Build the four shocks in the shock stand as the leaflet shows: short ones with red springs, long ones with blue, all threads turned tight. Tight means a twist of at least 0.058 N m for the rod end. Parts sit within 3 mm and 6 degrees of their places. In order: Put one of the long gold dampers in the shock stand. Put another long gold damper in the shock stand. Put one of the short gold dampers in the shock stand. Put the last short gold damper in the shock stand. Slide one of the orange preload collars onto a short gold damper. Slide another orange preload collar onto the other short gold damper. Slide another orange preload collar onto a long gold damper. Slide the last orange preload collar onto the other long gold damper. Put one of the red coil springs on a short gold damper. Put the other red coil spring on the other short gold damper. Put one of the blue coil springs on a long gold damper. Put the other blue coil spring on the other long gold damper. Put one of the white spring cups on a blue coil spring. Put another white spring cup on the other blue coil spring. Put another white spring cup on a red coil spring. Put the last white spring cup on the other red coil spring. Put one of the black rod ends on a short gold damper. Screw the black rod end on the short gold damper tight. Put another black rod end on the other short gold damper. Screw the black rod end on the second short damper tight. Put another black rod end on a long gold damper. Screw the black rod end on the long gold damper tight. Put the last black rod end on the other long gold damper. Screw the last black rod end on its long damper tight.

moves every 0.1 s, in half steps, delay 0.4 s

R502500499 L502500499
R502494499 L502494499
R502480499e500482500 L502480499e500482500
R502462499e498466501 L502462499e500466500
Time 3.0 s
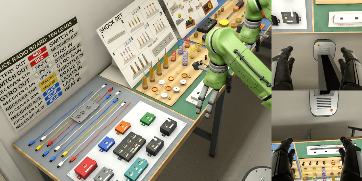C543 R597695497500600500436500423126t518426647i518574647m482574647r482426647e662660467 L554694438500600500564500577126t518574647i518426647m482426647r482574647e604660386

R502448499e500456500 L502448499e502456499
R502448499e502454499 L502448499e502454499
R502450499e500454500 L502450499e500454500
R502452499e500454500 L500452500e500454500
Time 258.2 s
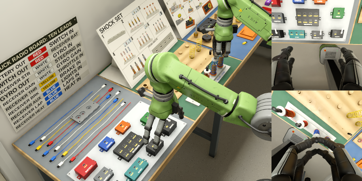C543 R572694503500600500500500600001t518492646i518509646m482505645r482496646e634659465 L508689405500600500561500579126t518574647i518426647m482426647r482574647e577651378

Rt500499500i500501500m500501500r500499500
R503500501500494500500t500499500i500501500m500501500r500499500
R503500505500464500500t500498499i500501499m500501499r500499499
R500500512500430500500t500498499i500502499m500501499r500498499
R497500514500402500500t500494500i500505500m500506500r500493500
R492498514500386500500t500490501i500509501m500509501r500489501
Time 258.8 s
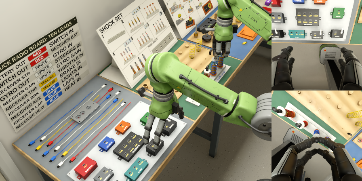C543 R572694503500600500498500600004t518490646i518511647m482508646r482494646e634659465 L509689405500600500561500579126t518574647i518426647m482426647r482574647e577651378

R491498512500378500500t500493501i500506501m500509501
R488498512500376500500t500498500
R486498508500378500500r500497500
R483498503501378502500t500501500
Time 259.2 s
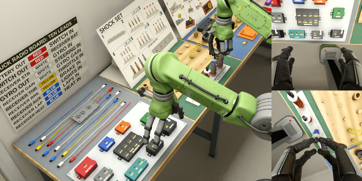C543 R571695506500600500440500580015t518484646i518515646m482512646r482488646e633656466 L508689405500600500561500579126t518574647i518426647m482426647r482574647e577651378

R483498499501378502500m500501500
R485498495501376502500
R486498492500378500500
R487498487500378500500
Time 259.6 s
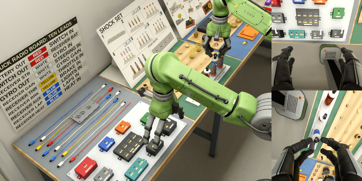C543 R568694508500600500400500506020t518482646i518518647m482518647r482482647e631652468 L508689405500600500561500579126t518574647i518426647m482426647r482574647e577651378

R489498486501376502500
R494498483501376502500
R497498480500378500500
R502498480500378500500
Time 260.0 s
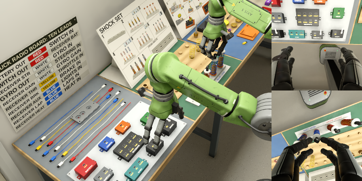C543 R565694506500600500431500427020t518482647i518518647m482519647r482482647e629648467 L508689405500600500561500579126t518574647i518426647m482426647r482574647e577651378

R506500482500378500500
R508500483500376500500
R514498484500378500500
R517498485500378500500
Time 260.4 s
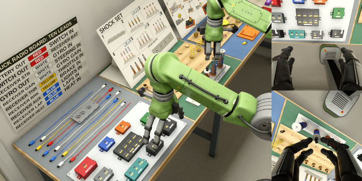C543 R563694503500600500512500401020t518482647i518518647m482519647r482482647e630645465 L508689405500600500561500579126t518574647i518426647m482426647r482574647e577651378

R519498489500378500500
R519500493500376500500
R521500499500376500500
R520500502500378500500
